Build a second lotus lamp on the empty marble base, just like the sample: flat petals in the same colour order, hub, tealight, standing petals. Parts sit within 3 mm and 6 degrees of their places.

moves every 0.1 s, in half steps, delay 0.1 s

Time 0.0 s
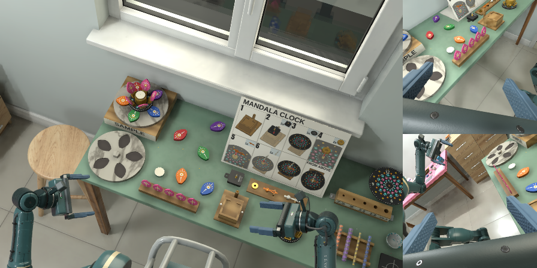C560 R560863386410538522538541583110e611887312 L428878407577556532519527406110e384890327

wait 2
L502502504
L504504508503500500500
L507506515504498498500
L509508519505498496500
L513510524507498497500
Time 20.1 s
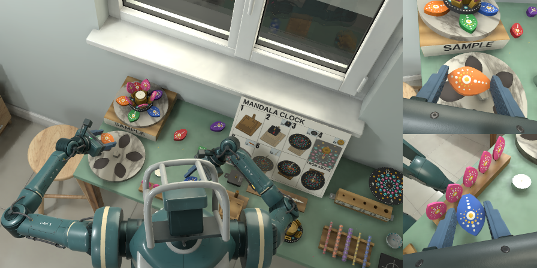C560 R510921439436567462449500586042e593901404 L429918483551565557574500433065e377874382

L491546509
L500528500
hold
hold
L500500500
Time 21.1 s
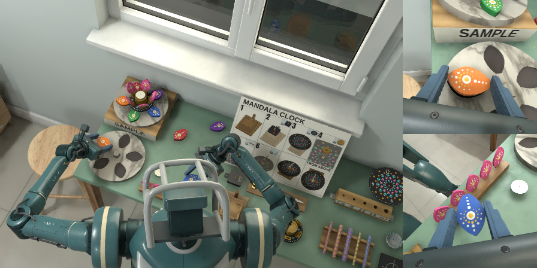C560 R510917439436567462449500586042e593900405 L424931486547565560578501438065e379879382

L500502500
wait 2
L500502500
L499504502
L499506502
L500506500
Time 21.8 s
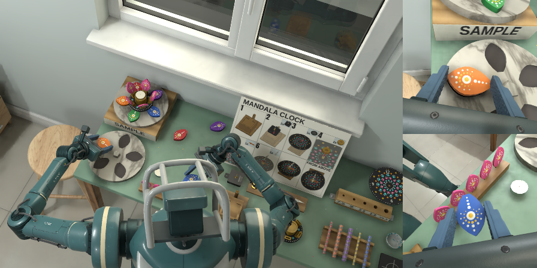C560 R510917439436567462449500586042e593900405 L424932486547565560578501438065e380880383

L500506500
L500506500
L500506500
L500506500
hold
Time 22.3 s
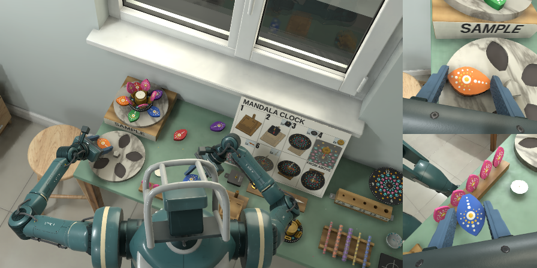C560 R510917439436567462449500586042e593900405 L424934486546565560578501438065e380880383

hold
L500500500500500500510
L500500500500500500508
hold
hold
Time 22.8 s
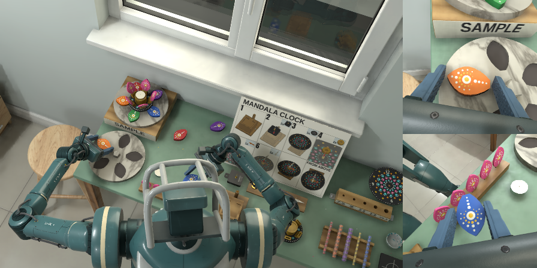C560 R510917439436567462449500586042e593900405 L424934486547565560578501438073e380881383

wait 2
L514470505
L532444510499502502500
L561444514494504505500
L587464512489506509500
L605476500485506511500
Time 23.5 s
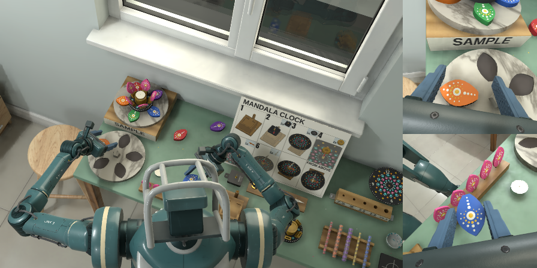C560 R510917439436567462449500586042e593900405 L433925488546568557577501436073e382879389

L607480487482506515500
L606484481480508518500
L608486485480508518500
L608490495479508520500
L606494506478508521500
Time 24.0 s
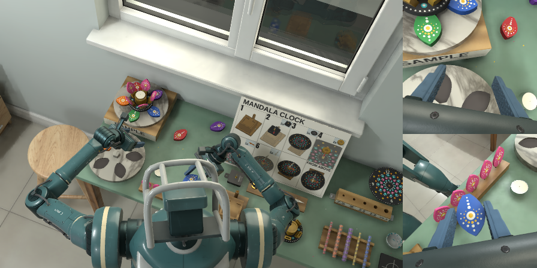C560 R510917439436567462449500586042e593900405 L461921485539582542573501432073e396882407

L604500519478510521500
L601506529480510522500
L596516540480510522500
L590524546482508519500
L576530545487506515500
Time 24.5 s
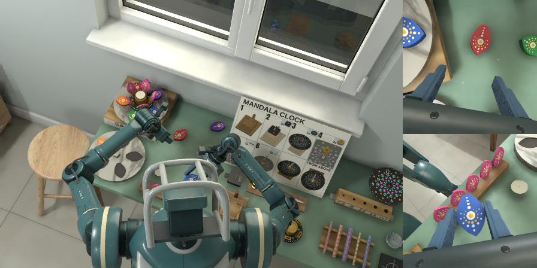C560 R510917439436567462449500586042e593900405 L485922492526594524568500427073e420879425

L559530541492506511500
L532520527
hold
L498502503
L499500502500500500500
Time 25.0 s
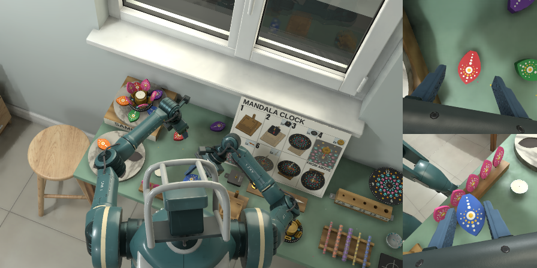C560 R510917439436567462449500586042e593900405 L498927500518597515565500424073e442874432

hold
L500500500
hold
hold
hold
